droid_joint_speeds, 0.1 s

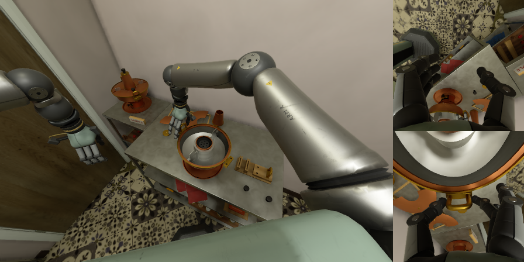R joints 103 -1 -123 58 -68 28 23, 640 -26 200, 0 0 -100, -63 78 0, 48, tips 0 -32 145, 23 78 145, 0 33 147, -23 78 145. L joints 120 55 -123 108 -77 13 -32, 503 340 256, 1 0 -100, 99 16 0, 74, tips 0 47 145, 23 -44 146, 0 -45 147, -23 -45 147. Torso joints 807. Base. Head -10 48. Camera 133 -12 731, 65 -11 -75, -17 -99 0

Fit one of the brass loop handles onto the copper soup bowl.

[0.01, 0.01, 0.01, 0.02, 0.00, -0.01, 0.01, 0.58, 0.000, -0.031, 0.000, 0.000, 0.034, -0.017, 0.000, 0.034, 0.003, 0.000, 0.035, -0.017, 0.00, -0.01, 0.01, 0.00, -0.01, 0.01, 0.01, 0.41, 0.000, 0.000, 0.000, 0.000, 0.000, 0.000, 0.000, 0.000, 0.000, 0.000, 0.000, 0.000, 0.001, 0.000, 0.000, 0.00, 0.00, 0.00]
